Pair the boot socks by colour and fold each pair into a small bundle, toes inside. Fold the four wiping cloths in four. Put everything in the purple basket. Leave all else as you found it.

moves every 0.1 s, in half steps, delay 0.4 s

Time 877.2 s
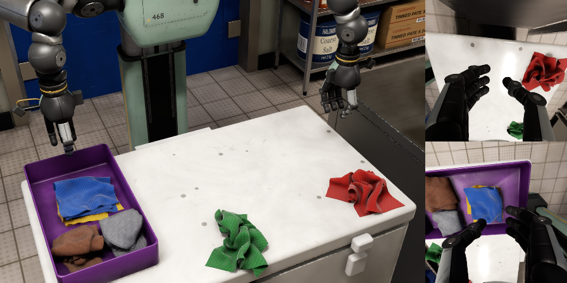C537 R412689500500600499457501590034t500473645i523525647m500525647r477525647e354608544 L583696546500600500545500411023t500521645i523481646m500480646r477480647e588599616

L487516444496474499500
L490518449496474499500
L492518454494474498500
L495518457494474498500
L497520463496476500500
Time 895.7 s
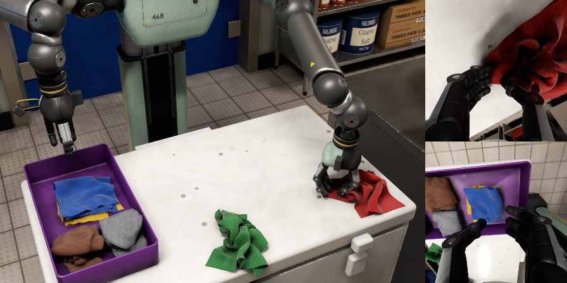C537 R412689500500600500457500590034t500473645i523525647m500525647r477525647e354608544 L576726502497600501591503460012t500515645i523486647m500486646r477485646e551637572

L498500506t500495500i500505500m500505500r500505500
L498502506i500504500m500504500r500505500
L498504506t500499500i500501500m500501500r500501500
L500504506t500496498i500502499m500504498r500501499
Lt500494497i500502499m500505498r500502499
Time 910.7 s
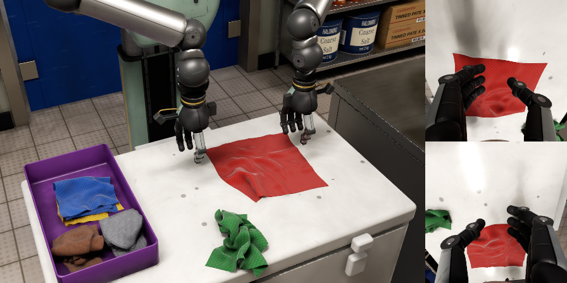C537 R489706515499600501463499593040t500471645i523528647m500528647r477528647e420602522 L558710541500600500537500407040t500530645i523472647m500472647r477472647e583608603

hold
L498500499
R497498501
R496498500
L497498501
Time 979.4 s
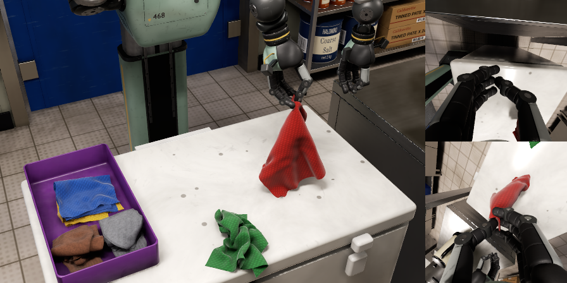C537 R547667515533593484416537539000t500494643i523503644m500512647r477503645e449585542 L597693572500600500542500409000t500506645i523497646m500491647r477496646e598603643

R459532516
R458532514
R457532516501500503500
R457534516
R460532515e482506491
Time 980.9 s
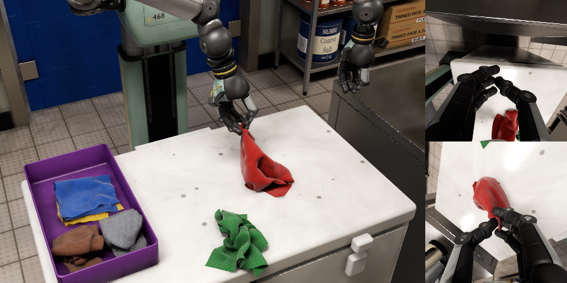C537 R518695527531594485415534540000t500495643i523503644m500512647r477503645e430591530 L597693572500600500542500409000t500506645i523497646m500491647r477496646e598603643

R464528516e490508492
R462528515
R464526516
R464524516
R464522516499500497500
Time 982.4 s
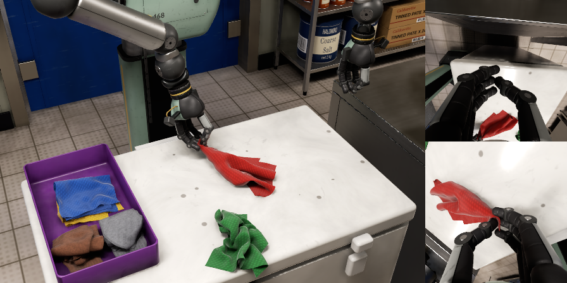C537 R490718539533593484416536539000t500495643i523503644m500512647r477503645e413607520 L597693572500600500542500409000t500506645i523497646m500491647r477496646e598603643

hold
hold
hold
R497498501501500498500 L466504483500488500500
L436510465500478500500t500501500i500497501m500500499r500497501
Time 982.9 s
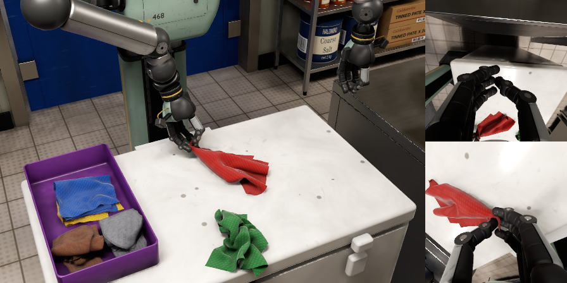C537 R485720541533593484416537539000t500495643i523503644m500512647r477503645e410611519 L597693572500600500542500409000t500506645i523497646m500491647r477496646e598603643

L425514456500476500500t500509500i500490501m500494500r500490501
L425514456498476499500t500514501i500485501m500491500r500486501e484494440
L430514460498476499500t500513500i500487500r500488500
L433514461500476500500
L433516463500474500500
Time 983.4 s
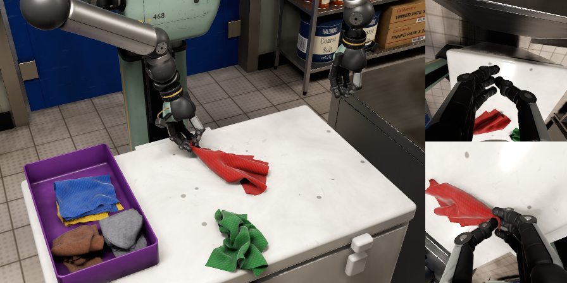C537 R486720541534593484416537539000t500495643i523503644m500512647r477503645e409611519 L589695567500600500552500414000t500506645i523496646m500490647r477495646e597603638

L435516462498474499500
L436516465498476499500
L440516466499476502500e474506445
L442518467499476502500
L443518469498476499500
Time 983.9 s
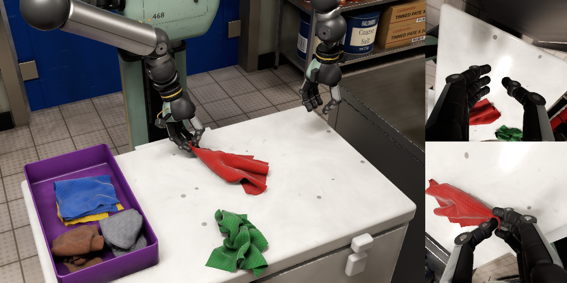C537 R486720541534593484416537539000t500495643i523503644m500512647r477503645e409611519 L569700554501600500572500430020t500520645i523482647m500482647r477482646e592603620

L445518470498478499500
L445518470499480502500
L447520471501484503500
L445520470501488503500
L445522470501490503500
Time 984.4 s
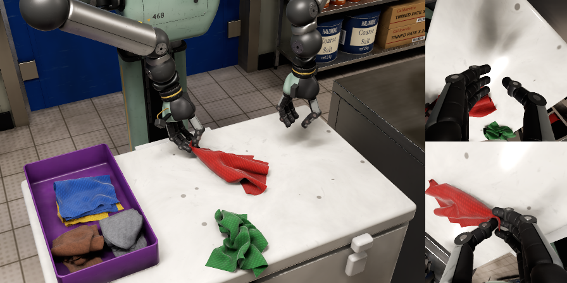C537 R485720541534593484416537539000t500495643i523503644m500512647r477503645e409611519 L553705545500600500585500448021t500520645i523482647m500482647r477482646e585606606

L444522472499490502500e465516457
L450522474499490502500e466516461
L454524476499490502500e471522465
L462524481500490504500e474526468
L471522487500490504500
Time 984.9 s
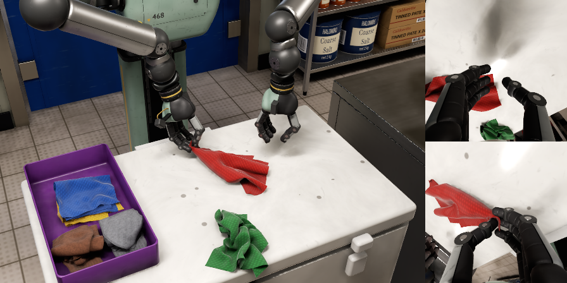C537 R485720541534593484416537539000t500495643i523503644m500512647r477503645e409611519 L540711537498600502591502458021t500520645i523482647m500482647r477482646e578610596

L484520492499492502500
L493518497499494502500
L497518501
L499516502
L499516502
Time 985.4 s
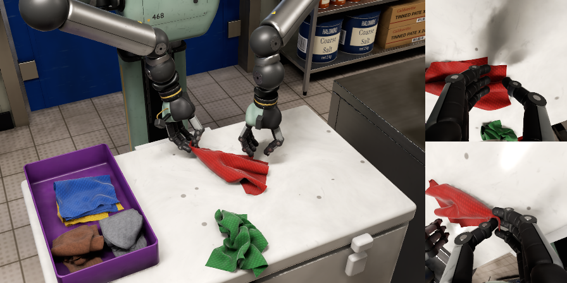C537 R485720541534593484416537539000t500495643i523503644m500512647r477503645e409611519 L530717532495600502594505467021t500520645i523482647m500482647r477482646e571615587

L499516502
L501516503
L501512503
L499506502
L499502504
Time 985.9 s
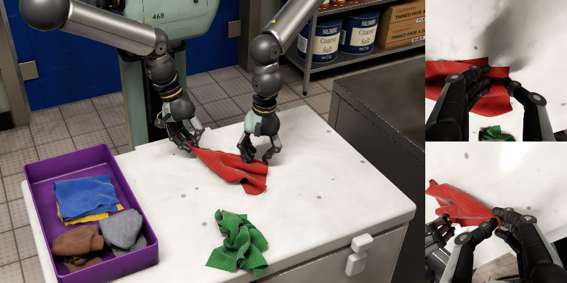C537 R485720541534593484416538539000t500495643i523503644m500512647r477503645e409611519 L529722531495600502595506468021t500520645i523482647m500482647r477482646e570619586

hold
hold
hold
hold
hold
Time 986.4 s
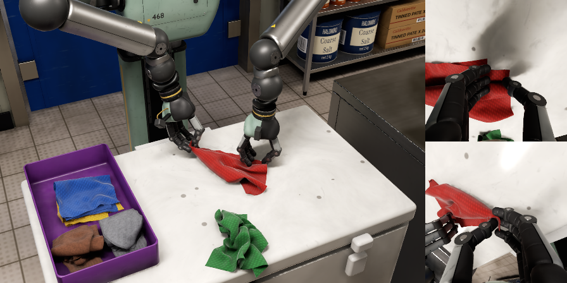C537 R485720541534593484416537539000t500495643i523503644m500512647r477503645e409611519 L529725531495600502595505468021t500520645i523482647m500482647r477482646e570620585

L499500502
L499502502
L499504502
hold
L499502502
L499504502
hold
L499502502t500499500i500502500m500501500r500501500
L499504504t500498499m500502499
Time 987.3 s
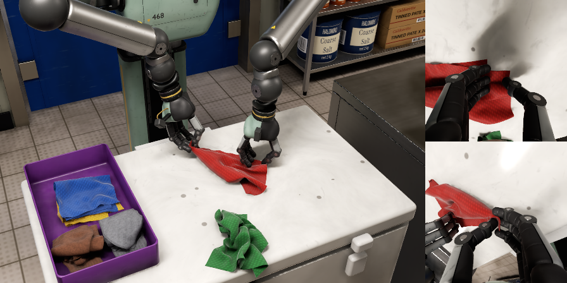C537 R485720541534593484416537539000t500495643i523503644m500512647r477503645e409611519 L529726531495600502595506468021t500520645i523482647m500482647r477482646e570621585

Lt500494498i500503499m500504498r500503499
L497502503t500490497i500505498m500506498r500505499
L497502503
L496502505
Lt500496499i500503500m500503500r500503500
L499502504t500497499m500503500
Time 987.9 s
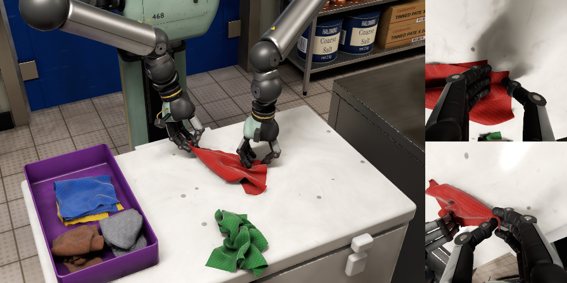C537 R485720541534593484416538539000t500495643i523503644m500512647r477503645e409611519 L529726531495600501595505468017t500518644i523483646m500483646r477483646e570622585

L499502504t500497499i500503500m500503500r500502500
L498502506m500503500r500502500
L496502505t500497500i500502500r500502500
Li500502500r500502500
L499502504m500502500
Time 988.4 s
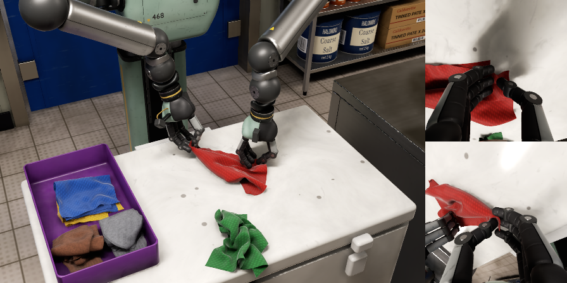C537 R485720541534593484416538539000t500495643i523503644m500512647r477503645e409611519 L528727531495600501595506468002t500509641i523489645m500490645r477488645e570622585

Lt500497499i500502499m500503499r500502500
L499504504i500502500
hold
Lt500497499m500503499
hold
Lr500501501
Lm500504499
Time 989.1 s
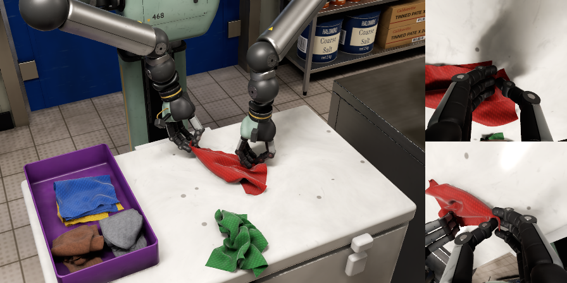C537 R485720541534593484416538539000t500495643i523503644m500512647r477503645e409611519 L527727532495600501595506468000t500507642i523493645m500491646r477493644e570622585

Lt500496499i500501500
hold
L499498502500500500500
L501496503r500501500
L503494503501500498500t500496499i500501500m500505499
L500488504
L499482504t500497499i500501500r500502500
L499478502t500496499i500501500m500506498
L501478503i500501500
L501478503t500505503i500498502m500501500r500497502
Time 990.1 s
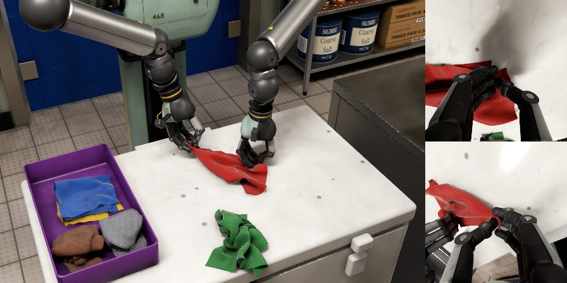C537 R485720541534593484416537539000t500495643i523503644m500512647r477503645e409611519 L527726532495600502595505468000t500505642i523494645m500492646r477493645e570622585

L502484501t500502503i500501502m500505500r500500502
Lt500500503i500502502r500502502
Lt500502501i500499500m500501499r500499500
Lt500497499i500502499m500504498r500502499
Lt500500498i500499499m500501498r500498499
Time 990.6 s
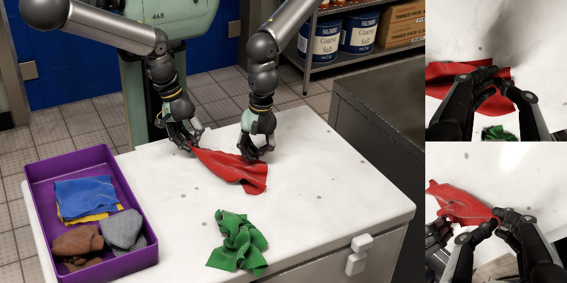C537 R485720541534593484416538539000t500495643i523503644m500512647r477503645e409611519 L527720532495600502595505468000t500507644i523494646m500491647r477493646e570618586

Lt500508500i500491500m500494499r500491500
Lt500516501i500483501m500488500r500484501
Lt500517501i500483501m500486500r500484501
hold
hold
Lt500503500
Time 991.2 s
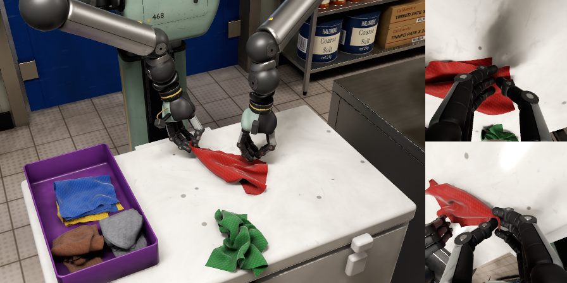C537 R485720541534593484416537539000t500495643i523503644m500512647r477503645e409611519 L528720532495600502595505468002t500510644i523491646m500490646r477491646e570618586

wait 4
L499500504
hold
L499500502
L499500502
L499502502
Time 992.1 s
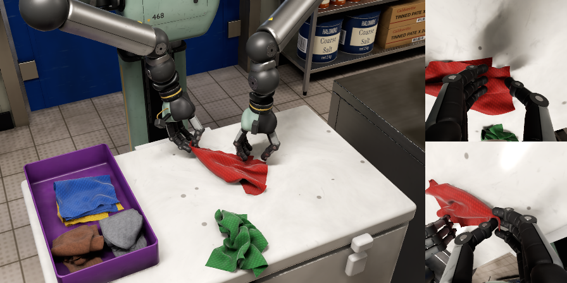C537 R485720541534593484416537539000t500495643i523503644m500512647r477503645e409611519 L528720532495600502595505468030t500525645i523477647m500477647r477477647e570618586

L499502502
L499504502
L499506502
L501510503
L501512503
L499514504
